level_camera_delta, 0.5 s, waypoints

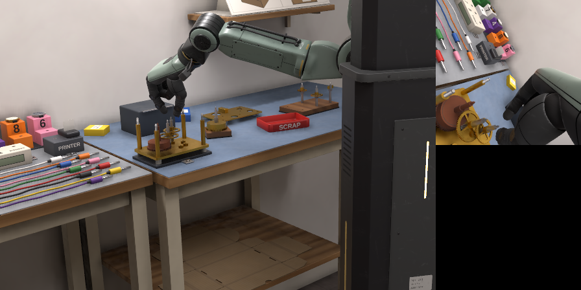R -136 392 1637, 5 93 37, -87 -14 47, 6, tips 20 38 148, 21 74 150, 8 53 89, -14 48 80. Base. Camera 510, -1 29 96, 100 4 0

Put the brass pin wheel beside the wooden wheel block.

R501527501500500500499t500499500i500500500m500499499r500500500 B500500500
